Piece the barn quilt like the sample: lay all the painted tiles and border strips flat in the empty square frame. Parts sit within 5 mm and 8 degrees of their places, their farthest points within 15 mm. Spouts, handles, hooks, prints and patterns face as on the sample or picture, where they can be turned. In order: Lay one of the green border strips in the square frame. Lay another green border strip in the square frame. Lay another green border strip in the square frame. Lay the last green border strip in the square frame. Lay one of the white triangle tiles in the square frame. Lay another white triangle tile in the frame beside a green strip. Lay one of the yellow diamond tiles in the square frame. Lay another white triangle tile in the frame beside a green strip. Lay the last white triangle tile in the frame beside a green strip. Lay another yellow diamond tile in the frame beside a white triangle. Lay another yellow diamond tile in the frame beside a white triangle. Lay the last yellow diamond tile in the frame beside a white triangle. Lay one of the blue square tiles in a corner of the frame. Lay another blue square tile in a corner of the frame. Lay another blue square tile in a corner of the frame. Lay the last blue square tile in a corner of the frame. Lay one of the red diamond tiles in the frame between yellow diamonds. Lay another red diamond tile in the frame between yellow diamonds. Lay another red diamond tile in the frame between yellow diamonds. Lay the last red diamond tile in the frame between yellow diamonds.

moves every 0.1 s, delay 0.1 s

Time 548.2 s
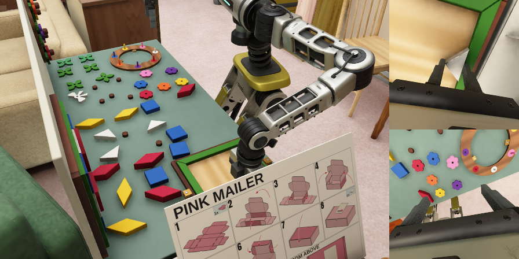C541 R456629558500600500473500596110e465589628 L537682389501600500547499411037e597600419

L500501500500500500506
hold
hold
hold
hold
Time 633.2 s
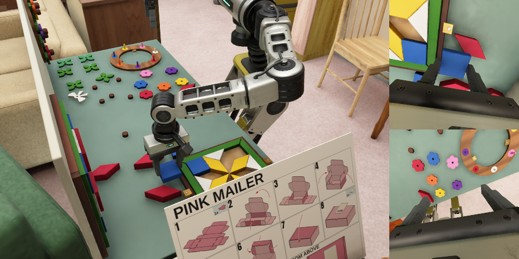C541 R456629558500600500473500596110e465589628 L486672399500600500411500455055e556602408

L543500478
L543500478499500500500
L543500479499499500500
L540502480
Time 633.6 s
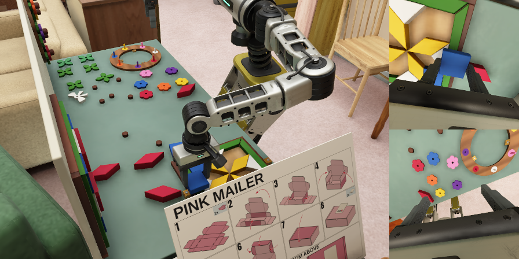C541 R456629558500600500473500596110e465589628 L505672390500600500411500455055e573601409

L534504483
L522507489
L511509494
hold
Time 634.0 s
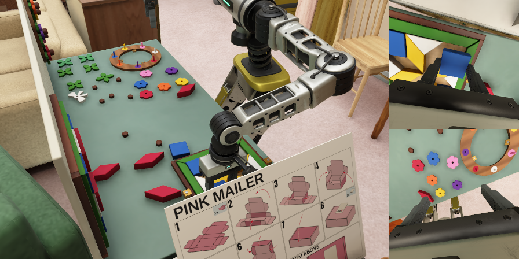C541 R457629558500600500473500596110e465589628 L520674383500600499411499454055e583600412

L501501500
hold
L500500500
L499501500
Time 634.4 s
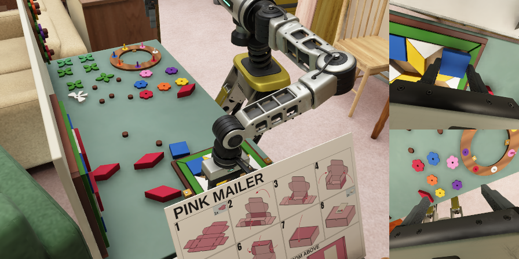C541 R456629558500600500473500596110e465589628 L521676382500600499411500454055e584600412

L499503500501500500500
L499505501501500499500
L499510501
L500514500
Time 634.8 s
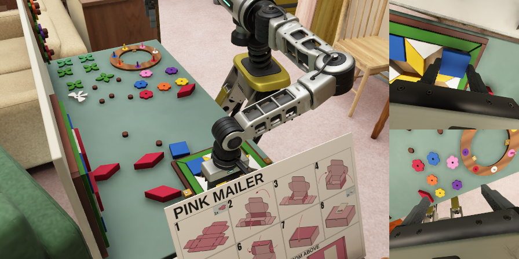C541 R456629558500600500473500596110e465589628 L521677383500600500411500454055e583600412

L500512499
L499508499
L500505500
L500502500500500500510
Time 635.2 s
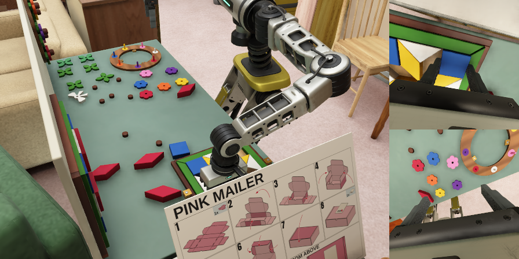C541 R456629558500600500473500596110e465589628 L520682382501600500411501454055e581600411

L501501500500500500505
hold
hold
L500499500
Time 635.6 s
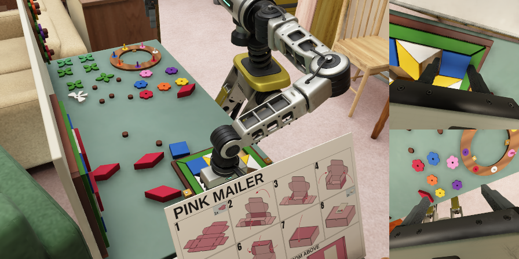C541 R456629558500600500473500596110e465589628 L521682382500600500411501454060e581601411

L500493500
L498486502
L493483511500501500500
L487483522500502500506
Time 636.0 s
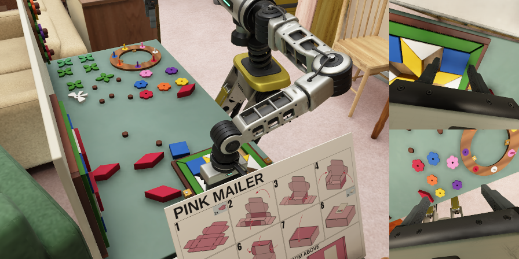C541 R456629558500600500473500596110e465589628 L520678383501600500411501454060e582600412

L480488533500503500500
L475495541500504500500
L473499545501505500500
L474500545501505500500
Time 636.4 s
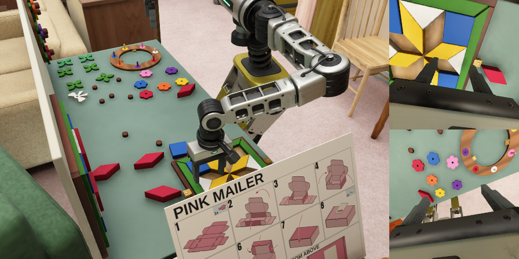C541 R456629558500600500473500596110e465589628 L510674399500600500409500459066e580600411

L474500545500505500500
L473500545500505500500
L473501545500504501500e468502495
L474501543500504501500e466499496
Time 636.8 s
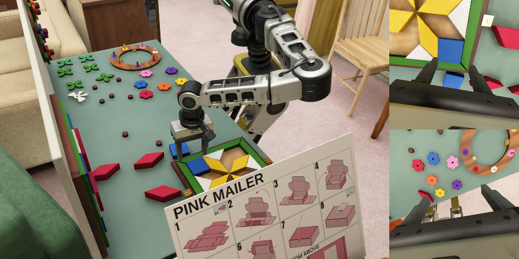C541 R456629558500600500473500596110e465589628 L498674419501600500406501466066e569602409

L478505537500504500500
L483510529501503500500
L491514516
L496514506500501500500
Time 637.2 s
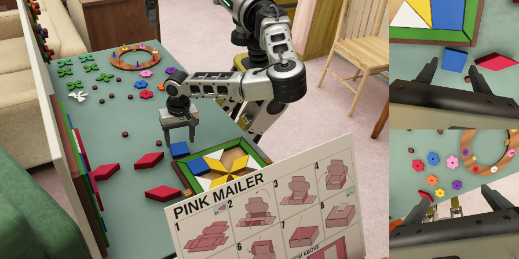C541 R456629558500600500473500596110e465589628 L489677434500600500404500471066e555603408

L499509502
hold
hold
hold
L501504499
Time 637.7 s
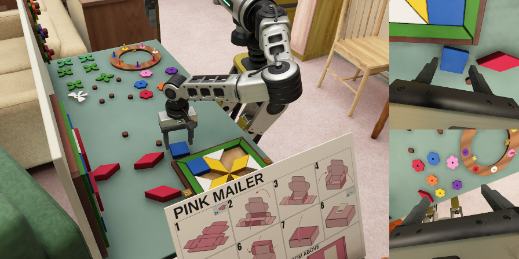C541 R456629558500600500473500596110e465589628 L489681434500600500404500471066e553604408

L501508499
L501509500
L500507500
L500504500
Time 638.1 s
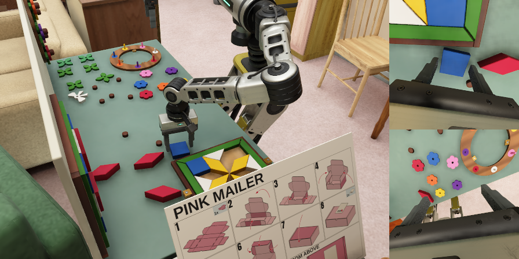C541 R456629558500600500473500596110e465589628 L489683434500600500404500471066e552605408

L500502500
hold
hold
L500500500500500500460
